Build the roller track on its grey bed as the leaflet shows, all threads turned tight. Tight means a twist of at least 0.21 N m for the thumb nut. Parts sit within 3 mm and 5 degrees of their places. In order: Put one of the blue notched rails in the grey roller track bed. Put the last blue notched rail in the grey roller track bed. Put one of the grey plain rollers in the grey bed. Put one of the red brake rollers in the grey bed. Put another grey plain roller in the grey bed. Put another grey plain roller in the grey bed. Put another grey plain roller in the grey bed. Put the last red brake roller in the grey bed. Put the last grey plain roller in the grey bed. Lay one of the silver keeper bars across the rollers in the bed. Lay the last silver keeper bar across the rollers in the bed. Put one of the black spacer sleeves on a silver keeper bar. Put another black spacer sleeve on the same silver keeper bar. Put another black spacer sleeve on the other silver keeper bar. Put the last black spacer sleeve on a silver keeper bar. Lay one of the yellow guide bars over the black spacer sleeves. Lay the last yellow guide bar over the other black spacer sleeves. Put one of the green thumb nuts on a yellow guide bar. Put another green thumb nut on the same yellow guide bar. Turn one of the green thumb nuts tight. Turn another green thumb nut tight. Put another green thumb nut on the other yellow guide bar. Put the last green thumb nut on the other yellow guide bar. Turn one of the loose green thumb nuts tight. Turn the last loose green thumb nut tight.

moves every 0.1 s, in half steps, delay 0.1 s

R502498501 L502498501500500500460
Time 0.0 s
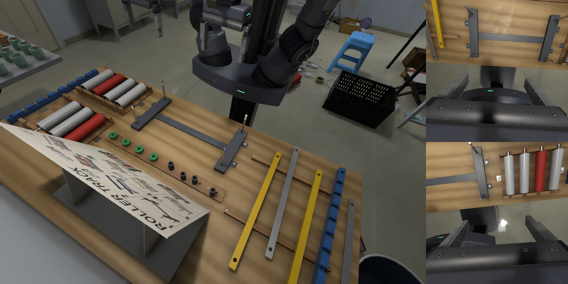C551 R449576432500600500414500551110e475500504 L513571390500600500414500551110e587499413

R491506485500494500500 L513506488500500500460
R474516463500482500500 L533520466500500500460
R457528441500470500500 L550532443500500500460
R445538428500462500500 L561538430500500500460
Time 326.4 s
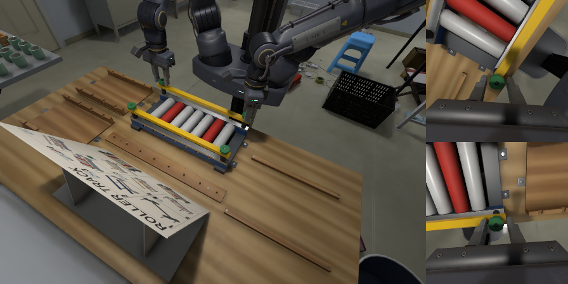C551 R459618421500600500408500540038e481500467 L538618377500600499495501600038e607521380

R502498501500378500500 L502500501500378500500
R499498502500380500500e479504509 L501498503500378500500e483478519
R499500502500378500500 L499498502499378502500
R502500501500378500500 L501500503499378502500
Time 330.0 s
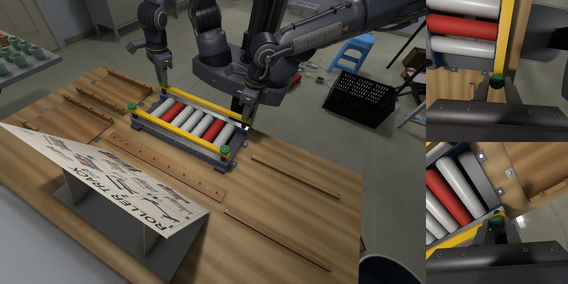C551 R460619420500600500449500586029e484500465 L538618377499600500554501584028e609525378

R497500503500622500500 L501500503500622500500
R497500503500622500500 L501500503498622499500e513540475
R496500505500618500500 L501500503498618499500
R496500505500620500500 L501500503500620500500
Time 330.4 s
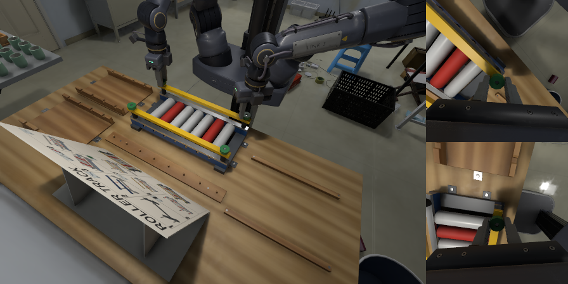C551 R460619420501600500535500594029e494501459 L538618377499600499599501511028e612533373

R496500505500622500500 L501500503500622500500e510544476
R496500505502614501500 L501500503500612500500
R497500503502572501500 L501500503500572500500
hold
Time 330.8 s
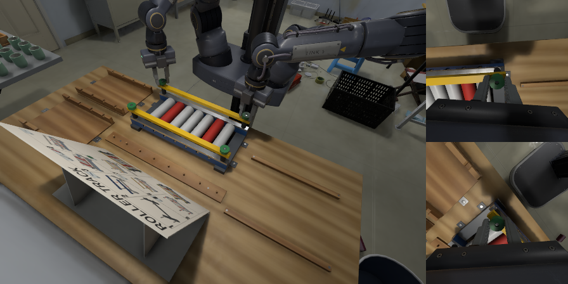C551 R460619420501600499593499537029e504504452 L538618377499600500575500434028e614541368

R498500506502504501500
hold
hold
R499500502500500500500
hold
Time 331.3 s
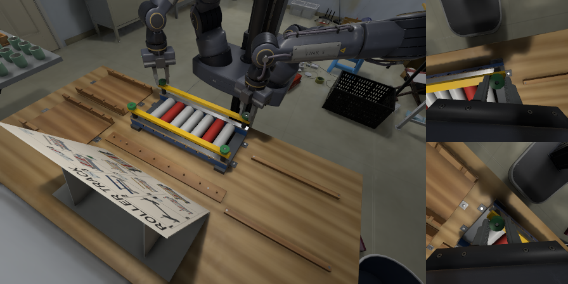C551 R460619420501600499595499532029e506504451 L538618377499600500572500430028e614542368

hold
hold
R499500502500500500500
L501500503500500500500
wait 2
R499500502500496500510 L501500503500496500510
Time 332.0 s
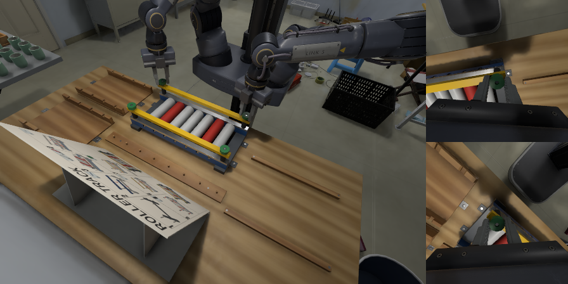C551 R460619420501600499595499531029e506505450 L538618377499600499571500430028e614542368

R498500504500482500509 L501500503500484500500
R498500504502462501500 L501500503500464500500
R498500504502428501500 L501500503500428500500
R499498502500398500500 L499500502502396501500e492470514
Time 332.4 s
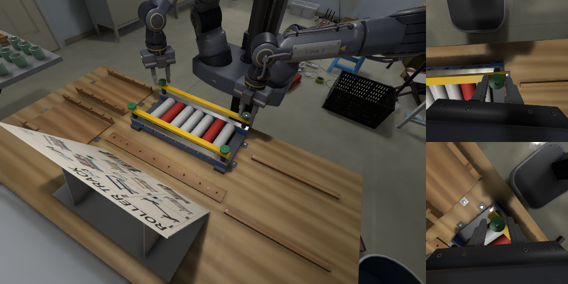C551 R459619420500600500587500549039e504504451 L538618377499600499583500445038e614540368

R498498504498382499500 L499498502500380500500
R501498503500378500500 L499498502500378500500e488464519
R501500503500380500500 L498498504500382500500
R501498503500378500500 L501498503500378500500
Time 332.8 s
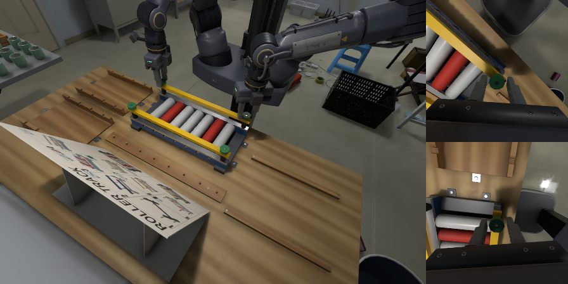C551 R459619420500600500518500598038e494501458 L538618377499600500596501528038e612533372

R499498502500382500500 L499498502500380500500e486468523
R501498503500382500500 L501498503500380500500
R501500503500380500500 L502500501500380500500
R501500503500382500500 L499498502500382500500e486472518
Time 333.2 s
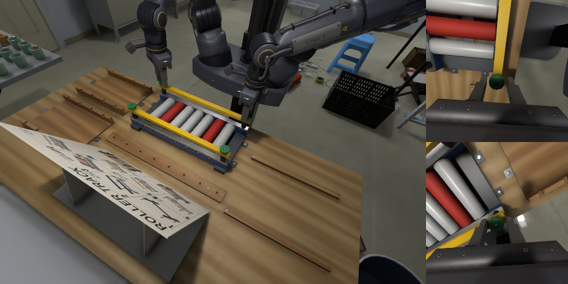C551 R459619421500600501434500575038e484500465 L538618377500600500538501593038e609525378

R499500502500382500500 L499498502500380500500
R500498500500382500500 L502498501500380500500
R501498503500382500500 L501498503499382502500e485476520
R501498503500378500500 L501498503499380502500
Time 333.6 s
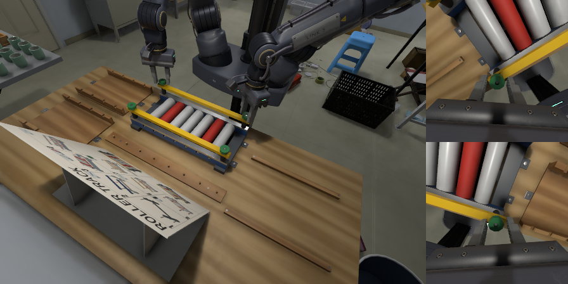C551 R459619420500600500400500497038e477501469 L538618377500600499452500588038e605519382

R501500503500378500500 L501500503502378501500
R499500502500380500500 L499500502502378501500
R502500501500380500500e484506508 L500498500500378500500e484486517
R502498501500380500500 L501498503500380500500
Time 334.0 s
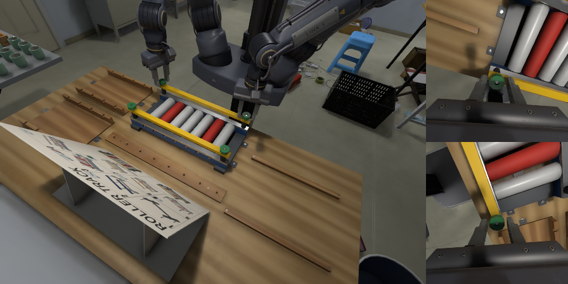C551 R459619421500600500440500420038e471502472 L538618377499600500402499517038e601514387

R502498501500378500500 L501498503500378500500
R499498502500378500500 L501498503500378500500
R499500502500378500500 L500500500500378500500e486488514
R502500501500380500500 L500500500500382500500
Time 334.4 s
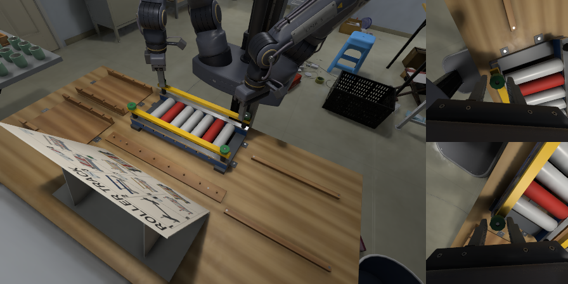C551 R459619421500600500526500403038e467503474 L538618377500600500426499433038e598510391

R502498501500380500500 L502498501500380500500
R501498503500388500500 L501498503500388500500
R501500503500428500500 L501498503500428500500
R501500503500474500500 L501500503500474500500
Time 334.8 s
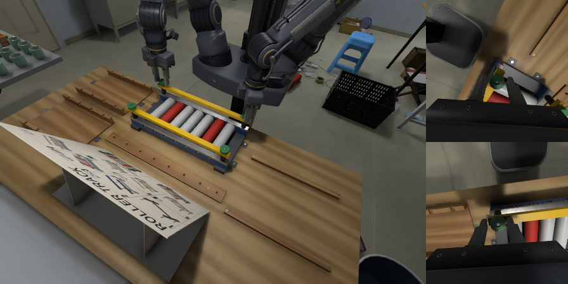C551 R459619421500600500589500454038e463505476 L538618377500600500499500400038e594508394

hold
R502498501
hold
L502498501
R501500503498508499485 L502498501500508500484e507504494
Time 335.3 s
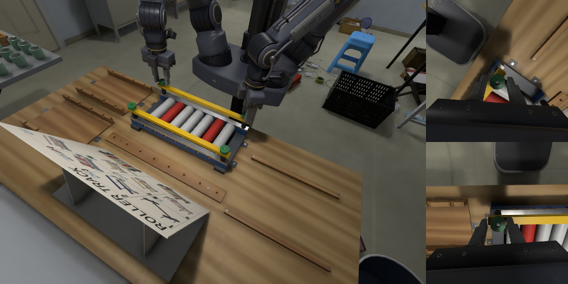C551 R459619421500600500591500458038e463505476 L538618377500600500504500400038e594507395

R501500503498524499500 L500498500500522500500e506506490
R502498501500552500500 L502500501500552500500
R500498500500588500500 L501500503499590502500
R495498502500614500500e522492488 L501500503500614500500
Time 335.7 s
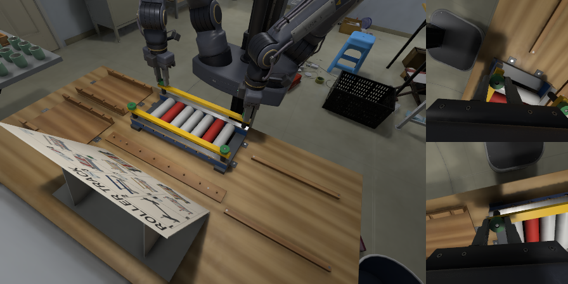C551 R460619420500600500576499435029e463505476 L538618377499600500476500403029e595508393

R495498502502622501500 L501500503498620499500
R495498502501622503492 L501500503498620499492e518516482
R495498502499622502500 L501500503500620500500
R494498504501622503500 L501500503500620500500
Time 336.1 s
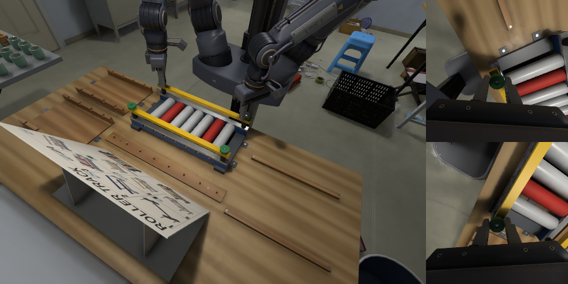C551 R460619420500600500497500400028e468503474 L538618377499600500409499458029e598511390

R496498505502622501500 L501500503500620500500
R496498505502624501500 L501500503500622500500e518520477
R495498507502622501500 L501500503498622499500
R495498507502624501500 L501500503500622500500
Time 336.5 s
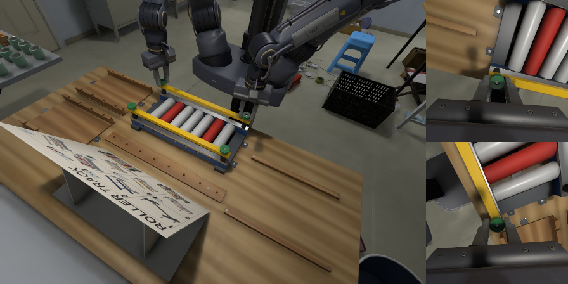C551 R460619420500600500421500439028e472502472 L538618377499600500410500544029e602514387

R495498507502624501500 L501500503500622500500e517526475
R497498507502624501500 L501500503500622500500
R497498507502622501500e534496480 L499500502500620500500
R497498507501620498500e537498478 L499500502500620500500
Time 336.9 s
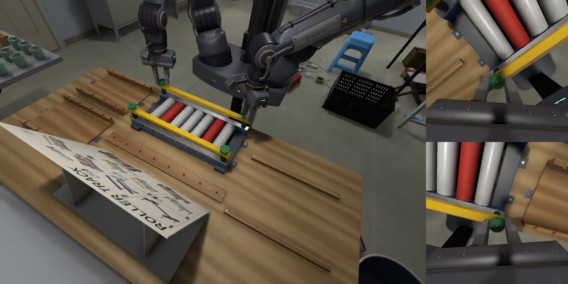C551 R460619420500600500403500526028e477501469 L538618377500600500479500598029e605519382

R500498506501620498500e535498478 L499500502500618500500
R500498506503624499500 L499500502500622500500
R500498506503624499500 L499500502500622500500e516538472
R500498506500622500500 L499500502499620502500
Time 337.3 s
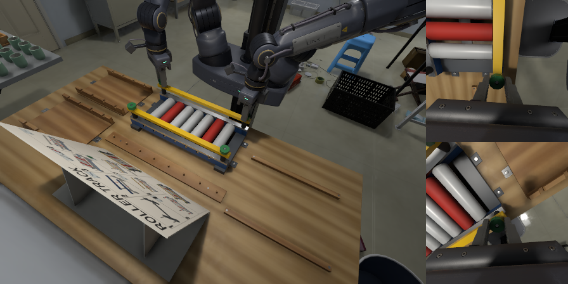C551 R459619420500600500458500591028e485500464 L538618377500600500562500578029e609525377

R500498504500622500500 L501500503499622502500e516540476
R500498504500622500500 L501500503500622500500
R500498504500622500500 L501500503500622500500e513542475
R500498504500622500500 L501500503499622502500
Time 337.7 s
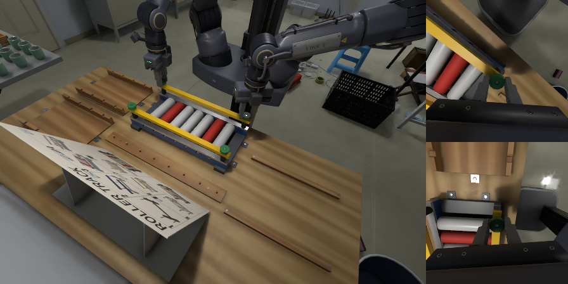C551 R459619420501600500545500589028e494501459 L538618377500600500600500500029e612533372

R498498504500622500500 L501500503499622502500e508542480
R499498502502596501500 L501500503500596500500
R499498502502546501500 L501500503500546500500
hold
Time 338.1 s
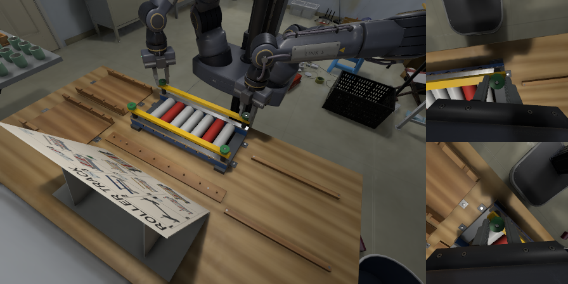C551 R460619421500600500594500534028e504504451 L538618377500600500573500431029e614541368

hold
R497498501500484500510 L501500503500484500510
R499498502500462500500 L501500503500462500509
R499498502500428500500 L501500503500426500500e496480509
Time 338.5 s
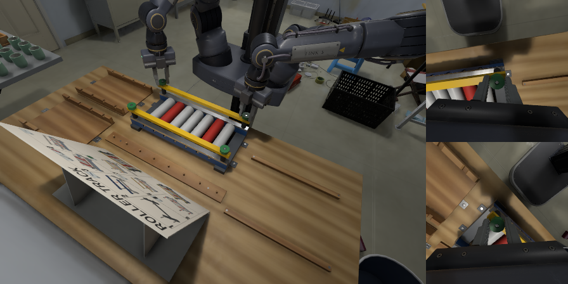C551 R460619421500600500592500539028e505504451 L538618377500600500576500436029e614541368

R499498502500398500500 L501500503500396500500
R499498502500382500500 L499498502500382500500
R498498504500378500500 L498498504500378500500e489462521
R501498503500380500500 L499498502500380500500
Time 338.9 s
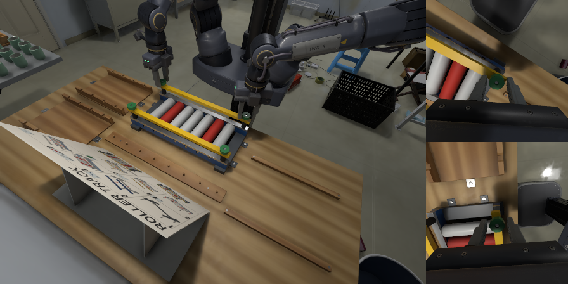C551 R459619420500600500539500592038e496501457 L538619377500600500600500506038e612535371

R501498503500380500500 L501498503500380500500e487466521
R501500503500382500500 L501498503500380500500
R501500503500382500500 L501498503500380500500e485468522
R499498502500380500500 L499498502500380500500
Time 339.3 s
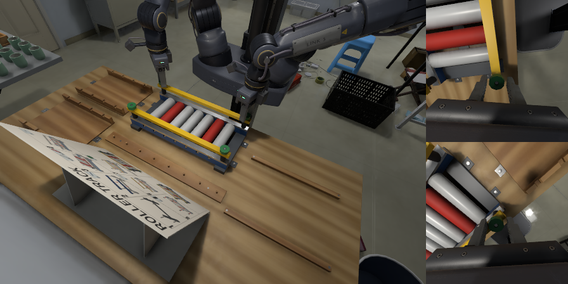C551 R460619421500600500453500588038e486500464 L538619377500600500557500582038e609527376

R499498502500380500500 L499498502500380500500
R499500502500382500500e474504511 L500498500500382500500e485474520
R501500503500380500500 L502498501500378500500
R502498501500380500500 L501500503500378500500
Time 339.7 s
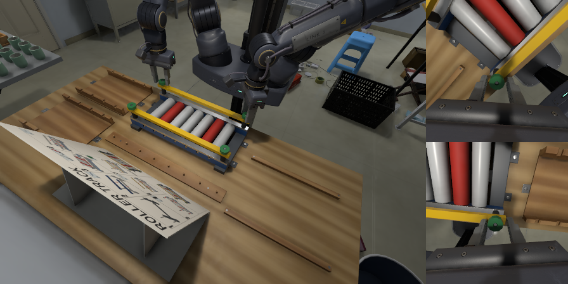C551 R459619421500600500402500518038e478501468 L538619377500600500472500596038e606520381

R501498503500380500500 L501498503500380500500e483480519
R499498502500380500500 L501498503500382500500
R502500501500380500500 L501500503500378500500
R502500501500382500500 L499498502500380500500e485484515
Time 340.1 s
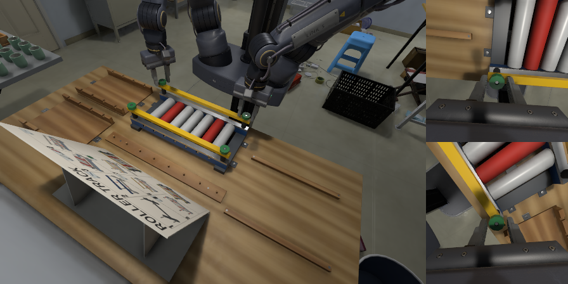C551 R459619421500600500424500435038e472502471 L538619377500600500408500538038e602515385

R501500503500378500500 L500498500500378500500
R501498503499378502500 L502498501500380500500
R501498503499382502500 L501498503499382502500
R502498501500380500500 L501500503500378500500e486488514
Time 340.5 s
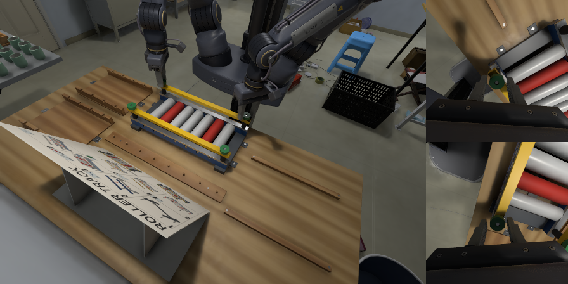C551 R459619421499600500504500400038e468503474 L538618377500600500412500452038e599511389

R500500500500380500500 L502500501500380500500
R500500500500378500500 L502500501500378500500
R501498503500386500500 L499498502500386500500
R501498503500428500500 L501498503500428500500
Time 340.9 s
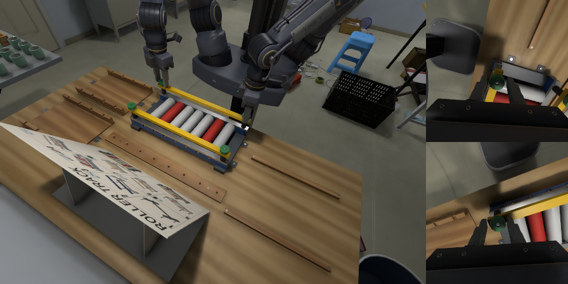C551 R459619420500600500580500440038e463505476 L538619377500600500483500401038e595509393

R501500503500474500500 L502498501500474500500
R502500501
hold
R502498501500504500462 L501500503500504500462
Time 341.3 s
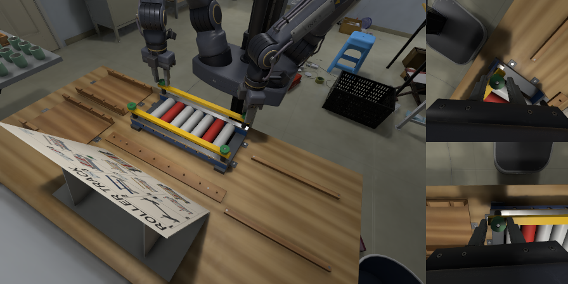C551 R459619421500600500591500458038e462505476 L538619377500600500504500400038e594507395

R501498503500516500500 L501498503500516500500
R501498503500534500500e511496494 L501498503499536502500e508506490
R502498501500566500500 L500498500497568501500
R498498504500592500500 L501500503500594500500
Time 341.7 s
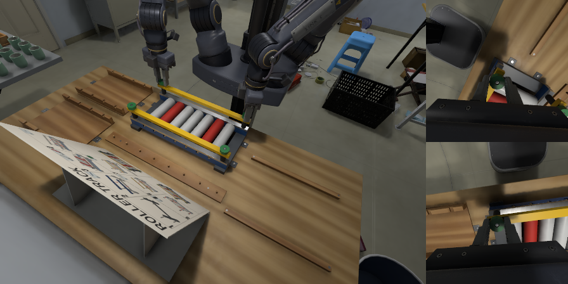C551 R460619420500600500582500443027e463505476 L538618377499600500485500401029e595508394

R498498504500606500500 L501500503500608500500
R498498504500608500500 L501500503498610499500e514516482
R498498504500610500500 L501500503498612499500
R498498504500608500500 L501500503500612500500
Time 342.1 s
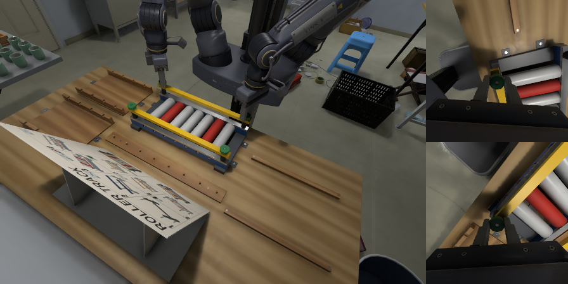C551 R460619420500600500518500402027e466504474 L538618377500600500419499442028e598510391

R497498503500608500500 L501500503500612500500
R497498503500602500500 L501500503500606500500e515518480
R496498505500578500500 L501500503500580500500
R498498506500552500500 L501500503500552500500
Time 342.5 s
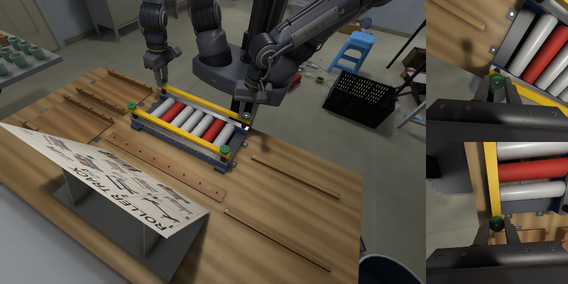C551 R460619420500600500446500416027e470503473 L538618377499600500401500517028e601513387

R498498506500538500500 L501500503500538500500
R498498506500536500500 L501500503500536500500
R498498506500536500500e512496492 L501500503500536500500
R498498506500540500500 L501500503500542500500
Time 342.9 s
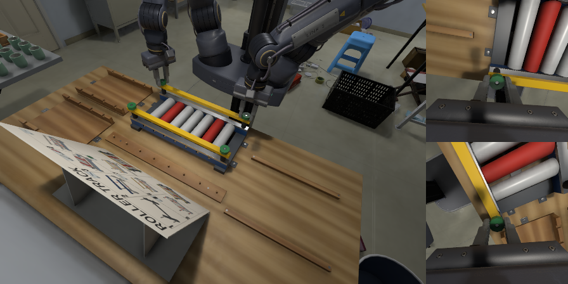C551 R460619420499600500424500435027e471502472 L538618377500600500411500545028e602515386

R498498506500566500500 L501500503500568500500e511516483
R498498506500592500500 L501500503500594500500
R498498506500606500500 L501500503500610500500
R498498506500606500500 L501500503500610500500e516528476
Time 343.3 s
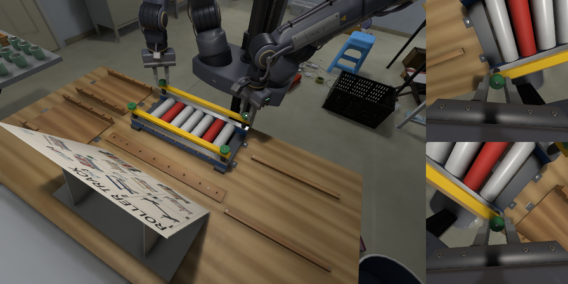C551 R460619420499600500401499485027e475501470 L538619377500600500449500586028e604518383

R498498506501606498500 L501500503500608500500
R498498506501608498500 L501500503500610500500
R498498506500610500500 L501500503500612500500e516532476
R498498506500606500500 L501500503500610500500
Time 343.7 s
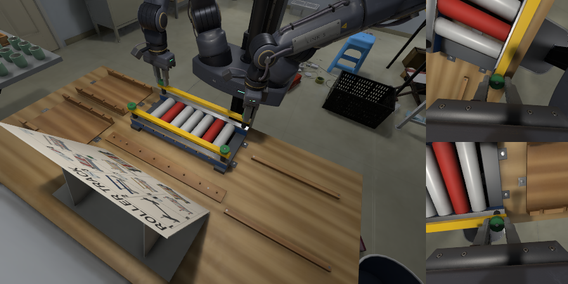C551 R460619420500600501420499560027e480501467 L538619377500600500529500596028e607523379

R498498506500606500500e535498478 L501500503500612500500
R498498504500608500500 L501500503500612500500
R498496504500608500500 L501500503500610500500e514538476
R498496504500608500500 L501500503500610500500
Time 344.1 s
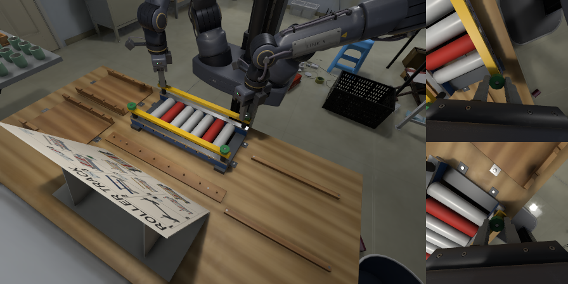C551 R460619420501600501486499599027e487500462 L538619377500600500590500544028e610529374

R498496504500608500500 L501500503500612500500
R498496504499604502500 L501500503500608500500e511538479
R498496504499578502500 L501500503499580502500
R498496504499554502500 L501500503499554502500
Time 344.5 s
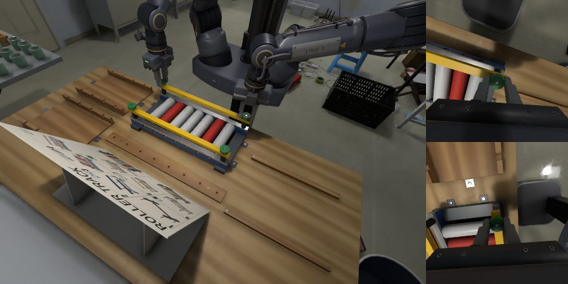C551 R460619420501600500558500581027e496501457 L538619377500600500594500467028e613537370

R498496504500538500500 L501500503500540500500
R498496504500536500500 L501500503500538500500
R498496504499536502500 L501500503500536500500
R498496504500540500500 L501500503500534500500
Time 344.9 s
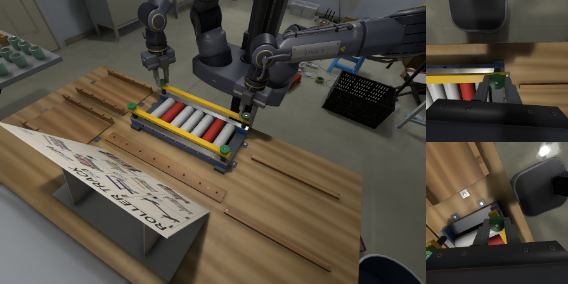C551 R460619420501600500579500561027e500502454 L538619377500600500580500440028e614540368

R498496504500564500500 L501500503500522500500
R498496504500584500500
R498496504500562500500
hold
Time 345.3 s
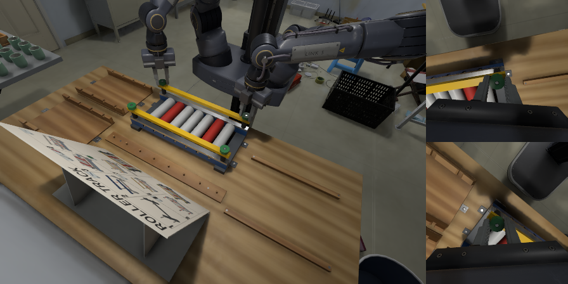C551 R460619420500600500599500517027e506505450 L538619377500600500571500430028e614541368

hold
hold
R497496503500500500511 L501500503500484500510e501502498
R497496503500492500500 L501500503500462500500
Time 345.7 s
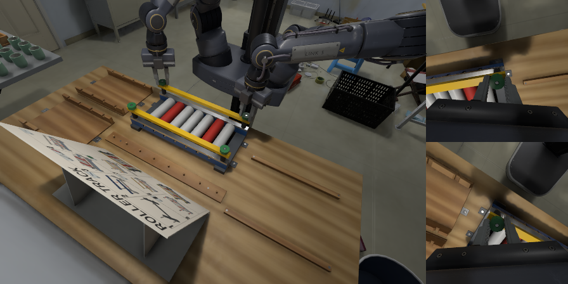C551 R460619420500600500599500513027e507505449 L538619377500600500572500431028e614541368

R498496504500452500500 L501500503500426500500
R498496504500406500500 L501500503500396500500e493470517
R498496504500384500500 L501500503500380500500
R499498502500380500500 L499498502500378500500
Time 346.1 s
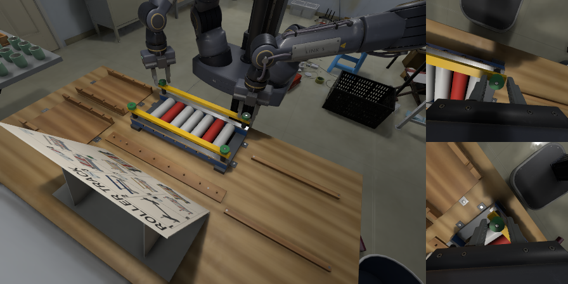C551 R460619421501600500583500556038e502503453 L539619377500600500599500484038e613537370

R499498502500384500500 L499498502500380500500e488464519
R499498502500382500500 L499498502500378500500
R501500503500382500500 L499498502500380500500
R501500503500382500500 L499498502500380500500e485468522
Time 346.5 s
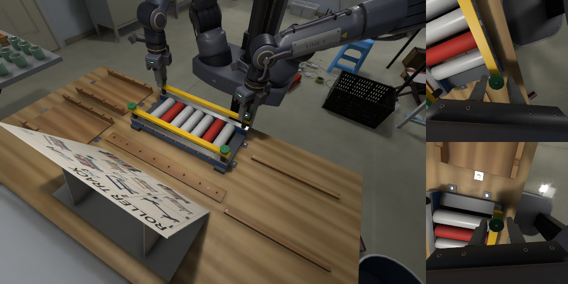C551 R459619421501600500510500599038e491501460 L538619377500600500574500567038e610529374

R501498503500382500500 L499498502500378500500
R500498500500382500500e467500517 L501498503500380500500e485472520
R499498502500384500500 L501498503500380500500
R501500503500384500500 L502500501500380500500
